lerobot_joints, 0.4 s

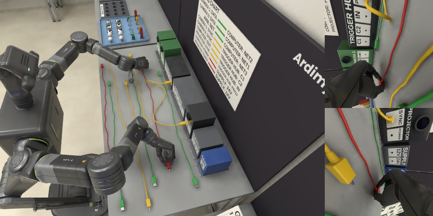R joints 119 28 -127 105 53 -89 67, 551 -248 893, 0 -71 -71, 100 0 1, 3, tips 15 34 124, 16 59 125, 7 44 67, -10 40 60, -21 40 54. L joints 100 63 -101 106 32 -81 36, 553 439 895, 2 71 -71, -100 2 0, 3, tips 15 -33 124, 16 -58 125, 7 -44 67, -10 -40 59, -21 -40 53. Torso joints 213. Base. Camera 430 -623 1777, 15 61 -78, 97 -23 0
{"right_j1.pos": 118.5, "right_j2.pos": 27.7, "right_j3.pos": -126.6, "right_j4.pos": 105.4, "right_j5.pos": 52.8, "right_j6.pos": -89.1, "right_j7.pos": 66.9, "right_grip.pos": 3, "right_thumb_x.pos": 15.1, "right_thumb_y.pos": 34.0, "right_thumb_z.pos": 123.9, "right_index_x.pos": 16.3, "right_index_y.pos": 59.3, "right_index_z.pos": 125.0, "right_middle_x.pos": 6.8, "right_middle_y.pos": 44.1, "right_middle_z.pos": 67.3, "right_ring_x.pos": -9.7, "right_ring_y.pos": 40.3, "right_ring_z.pos": 59.6, "right_little_x.pos": -21.0, "right_little_y.pos": 40.5, "right_little_z.pos": 54.1, "left_j1.pos": 99.6, "left_j2.pos": 62.6, "left_j3.pos": -101.3, "left_j4.pos": 106.2, "left_j5.pos": 32.1, "left_j6.pos": -81.2, "left_j7.pos": 35.9, "left_grip.pos": 3, "left_thumb_x.pos": 15.1, "left_thumb_y.pos": -32.8, "left_thumb_z.pos": 124.2, "left_index_x.pos": 15.8, "left_index_y.pos": -58.2, "left_index_z.pos": 125.2, "left_middle_x.pos": 6.6, "left_middle_y.pos": -43.6, "left_middle_z.pos": 67.1, "left_ring_x.pos": -9.8, "left_ring_y.pos": -40.0, "left_ring_z.pos": 59.1, "left_little_x.pos": -21.2, "left_little_y.pos": -39.8, "left_little_z.pos": 53.4, "t1.pos": 213.2, "forward.pos": 0.0, "left.pos": 0.0, "turn_left.pos": 0.0}

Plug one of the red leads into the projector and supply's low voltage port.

{"right_j1.pos": 121.4, "right_j2.pos": 29.3, "right_j3.pos": -125.3, "right_j4.pos": 107.1, "right_j5.pos": 53.6, "right_j6.pos": -88.6, "right_j7.pos": 63.2, "right_grip.pos": 0, "right_thumb_x.pos": 17.0, "right_thumb_y.pos": 50.6, "right_thumb_z.pos": 118.0, "right_index_x.pos": 18.5, "right_index_y.pos": 44.0, "right_index_z.pos": 119.1, "right_middle_x.pos": 6.8, "right_middle_y.pos": 44.2, "right_middle_z.pos": 63.3, "right_ring_x.pos": -9.8, "right_ring_y.pos": 41.3, "right_ring_z.pos": 57.4, "right_little_x.pos": -21.3, "right_little_y.pos": 41.4, "right_little_z.pos": 51.5, "left_j1.pos": 101.8, "left_j2.pos": 62.1, "left_j3.pos": -99.6, "left_j4.pos": 108.3, "left_j5.pos": 34.4, "left_j6.pos": -82.9, "left_j7.pos": 33.2, "left_grip.pos": 0, "left_thumb_x.pos": 17.0, "left_thumb_y.pos": -50.7, "left_thumb_z.pos": 118.2, "left_index_x.pos": 18.7, "left_index_y.pos": -42.1, "left_index_z.pos": 118.8, "left_middle_x.pos": 6.6, "left_middle_y.pos": -43.6, "left_middle_z.pos": 63.5, "left_ring_x.pos": -9.8, "left_ring_y.pos": -41.1, "left_ring_z.pos": 56.9, "left_little_x.pos": -21.3, "left_little_y.pos": -41.1, "left_little_z.pos": 51.0, "t1.pos": 213.2, "forward.pos": 0.1, "left.pos": 0.0, "turn_left.pos": 0.0}
